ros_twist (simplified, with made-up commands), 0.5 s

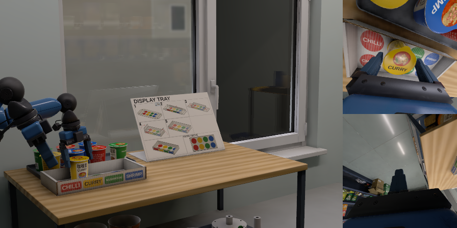R 346 -261 1022, 44 0 -90, 0 100 0, 0. L 467 225 901, 16 0 -99, 89 44 14, 88. Base. Camera 290 -1612 1357, 28 95 -16, 96 -29 -2

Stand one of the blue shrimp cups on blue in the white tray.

right_twist: {linear: {x: 0.000, y: 0.000, z: 0.000}, angular: {x: 0.00, y: 0.00, z: 0.00}}
right_gripper: {position: 0.000}
left_twist: {linear: {x: -0.011, y: 0.019, z: 0.085}, angular: {x: -0.01, y: 0.05, z: 0.14}}
left_gripper: {position: 0.088}
cmd_vel: {linear: {x: 0.000, y: 0.000}, angular: {z: 0.000}}
